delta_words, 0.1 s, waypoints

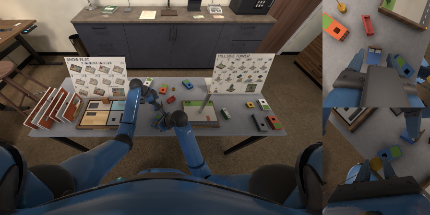R -25 630 310, -45 84 31, 56 0 83, 36. L -23 660 496, 53 84 12, 21 0 -98, 68. Base. Head 0 56. Camera 740, 0 83 56, 100 0 0

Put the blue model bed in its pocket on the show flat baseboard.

R left 1 tipaway 0 close 10 L down 10 B500499500 E501500
